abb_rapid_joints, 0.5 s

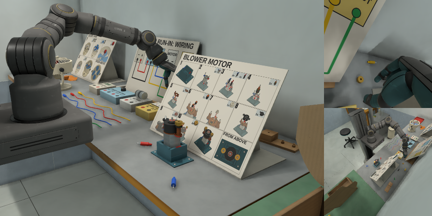R joints -59 68 -67 82 38 41 42, 599 86 112, 0 -1 -100, 74 -67 1, 18, tips 13 18 105, 13 61 105, 5 36 62. Torso joints 572. Base. Camera -131 -863 411, 55 78 -30, 82 -58 -1
MoveAbsJ [-58.9,67.6,-66.9,82.4,37.9,41.0,42.4], vmax, fine, tool0;
g_MoveTo 17.9;
Set_thumb [12.9,18.1,104.7];
Set_index [12.7,60.6,105.3];
Set_middle [5.2,36.4,62.2];
Set_torso [572.2];
Set_base [0.0,0.0,0.0];

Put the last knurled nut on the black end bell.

MoveAbsJ [-49.4,74.1,-62.7,73.2,39.5,38.7,42.6], vmax, fine, tool0;
g_MoveTo 17.5;
Set_thumb [12.8,18.3,104.7];
Set_index [12.7,60.7,105.2];
Set_middle [5.2,36.5,62.4];
Set_base [0.1,0.0,0.0];
